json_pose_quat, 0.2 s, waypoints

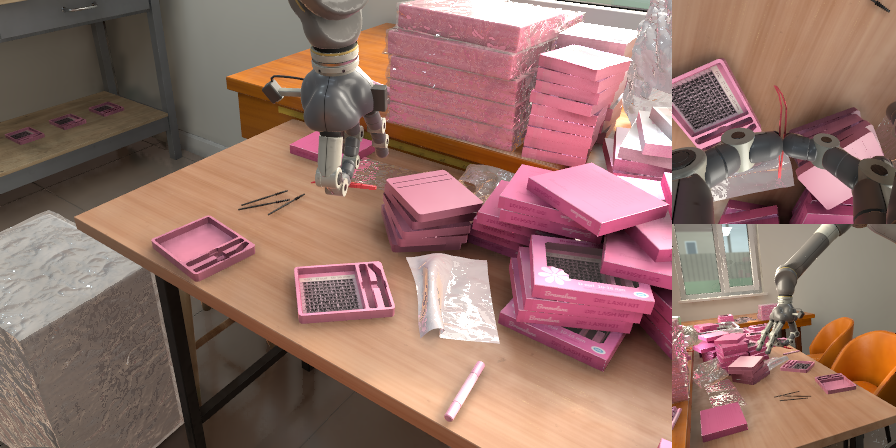R 318 596 129, -1 13 -99, -34 93 13, 0, tips 0 -13 158, 30 100 173, 0 8 160, -30 101 174. Camera 774 -12 527, -52 67 -53, 79 61 0
{"arm": {"position": [0.318, 0.596, 0.129], "rotation": [0.007, -0.174, 0.982, 0.067], "gripper": 0.000, "thumb": [0.000, -0.013, 0.158], "index": [0.030, 0.100, 0.173], "middle": [0.000, 0.008, 0.160], "ring": [-0.030, 0.101, 0.174]}}

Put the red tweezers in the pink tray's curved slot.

{"arm": {"position": [0.342, 0.586, 0.129], "rotation": [0.024, -0.041, 0.997, 0.069], "gripper": 0.001, "thumb": [0.000, -0.010, 0.156], "middle": [0.000, 0.004, 0.157]}}
